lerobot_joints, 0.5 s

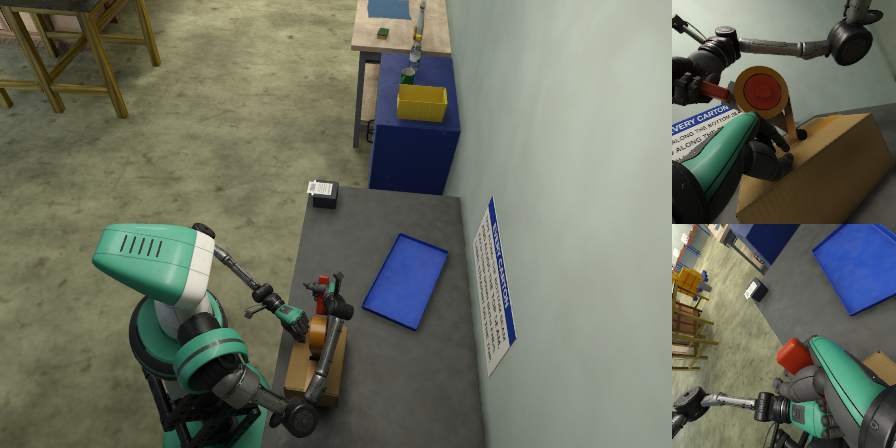R joints 38 40 -28 111 91 -76 68, 419 -30 1086, -49 81 -32, 79 27 -54, 0, tips 18 38 124, 20 36 75, 5 34 75, -8 28 72, -23 26 71. L joints 39 40 -80 112 58 1 -5, 336 -120 909, 12 -71 -70, -36 63 -70, 0, tips 16 -40 122, 16 -58 125, 6 -44 74, -10 -40 66, -21 -39 59. Torso joints 312. Base. Camera 2 -822 2457, 36 54 -76, 86 -52 3
{"right_j1.pos": 38.3, "right_j2.pos": 39.5, "right_j3.pos": -28.2, "right_j4.pos": 110.8, "right_j5.pos": 91.3, "right_j6.pos": -75.9, "right_j7.pos": 67.7, "right_grip.pos": 0, "right_thumb_x.pos": 17.7, "right_thumb_y.pos": 38.4, "right_thumb_z.pos": 124.0, "right_index_x.pos": 20.1, "right_index_y.pos": 36.1, "right_index_z.pos": 75.1, "right_middle_x.pos": 5.3, "right_middle_y.pos": 33.8, "right_middle_z.pos": 74.5, "right_ring_x.pos": -8.2, "right_ring_y.pos": 28.1, "right_ring_z.pos": 71.6, "right_little_x.pos": -23.4, "right_little_y.pos": 25.7, "right_little_z.pos": 70.6, "left_j1.pos": 39.2, "left_j2.pos": 40.1, "left_j3.pos": -80.1, "left_j4.pos": 112.2, "left_j5.pos": 57.5, "left_j6.pos": 0.7, "left_j7.pos": -4.8, "left_grip.pos": 0, "left_thumb_x.pos": 16.3, "left_thumb_y.pos": -40.3, "left_thumb_z.pos": 122.4, "left_index_x.pos": 15.9, "left_index_y.pos": -58.4, "left_index_z.pos": 125.3, "left_middle_x.pos": 6.3, "left_middle_y.pos": -43.6, "left_middle_z.pos": 74.2, "left_ring_x.pos": -9.7, "left_ring_y.pos": -40.2, "left_ring_z.pos": 66.0, "left_little_x.pos": -21.4, "left_little_y.pos": -39.3, "left_little_z.pos": 59.3, "t1.pos": 312.3, "forward.pos": 0.0, "left.pos": 0.0, "turn_left.pos": 0.0}

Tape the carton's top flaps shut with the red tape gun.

{"right_j1.pos": 45.8, "right_j2.pos": 29.6, "right_j3.pos": -34.5, "right_j4.pos": 99.5, "right_j5.pos": 86.7, "right_j6.pos": -75.0, "right_j7.pos": 66.7, "right_grip.pos": 0, "right_thumb_x.pos": 17.9, "right_thumb_y.pos": 59.5, "right_thumb_z.pos": 117.6, "right_index_x.pos": 20.2, "right_index_y.pos": 34.9, "right_index_z.pos": 70.2, "right_middle_x.pos": 5.4, "right_middle_y.pos": 32.9, "right_middle_z.pos": 69.9, "right_ring_x.pos": -8.5, "right_ring_y.pos": 28.9, "right_ring_z.pos": 66.1, "right_little_x.pos": -24.4, "right_little_y.pos": 23.2, "right_little_z.pos": 61.1, "left_j1.pos": 39.3, "left_j2.pos": 39.6, "left_j3.pos": -80.4, "left_j4.pos": 111.4, "left_j5.pos": 57.5, "left_j6.pos": 0.6, "left_j7.pos": -4.8, "left_grip.pos": 14, "left_thumb_x.pos": 12.3, "left_thumb_y.pos": -22.7, "left_thumb_z.pos": 126.5, "left_index_x.pos": 15.8, "left_index_y.pos": -59.5, "left_index_z.pos": 125.6, "left_middle_x.pos": 6.9, "left_middle_y.pos": -43.5, "left_middle_z.pos": 74.0, "left_ring_x.pos": -9.8, "left_ring_y.pos": -40.9, "left_ring_z.pos": 65.9, "left_little_x.pos": -21.2, "left_little_y.pos": -39.4, "left_little_z.pos": 59.3, "t1.pos": 312.0, "forward.pos": -0.1, "left.pos": -0.1, "turn_left.pos": 0.0}
